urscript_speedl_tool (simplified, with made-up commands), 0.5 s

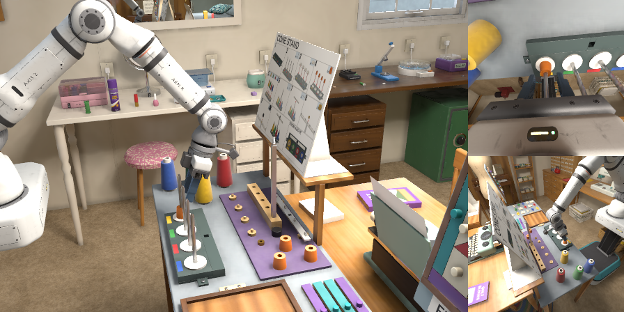R -145 573 1106, -34 94 -9, 25 0 -97, 44. Camera 671, -1 39 92, 100 3 0

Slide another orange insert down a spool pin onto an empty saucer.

speedl(in_tool([0.150, 0.130, -0.053, 0.00, 0.35, 0.00]), a=5)
rq_move(154)
